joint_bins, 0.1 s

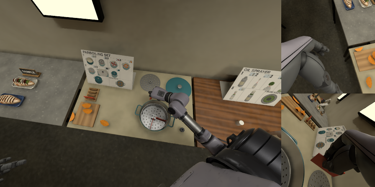R joints -22 16 122 30 -42 -38, 414 -281 198, 42 -7 -90, 75 58 31, 0, tips 15 40 124, 21 53 125, 5 53 125, -12 43 55, -28 40 51. L joints -11 99 134 73 -66 118, 426 385 446, 3 -51 -86, -47 -77 44, 96, tips 15 12 123, 26 -105 124, 5 -106 125, -16 -106 122, -40 -102 103. Torso joints 693. Base. Head -35 66. Camera 209 -34 933, 33 -23 -91, -57 -82 0

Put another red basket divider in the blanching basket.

127 129 133 127 114 136 0 128 128 128 128 128 128 128 128 128 128 128 128 128 128 128 128 128 128 128 128 128 255 128 128 128 128 128 128 128 128 128 128 128 128 128 128 128 128 128 128 128 128 128
